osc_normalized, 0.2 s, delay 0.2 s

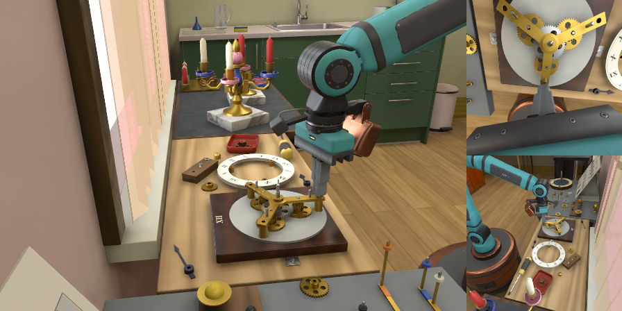R 564 234 70, 0 0 -100, 65 -76 0, 0. Camera 548 897 417, 24 -89 -39, -97 -25 -3

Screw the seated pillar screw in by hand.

[-0.003, 0.005, 0.010, -0.001, 0.004, 0.583, 0.99]
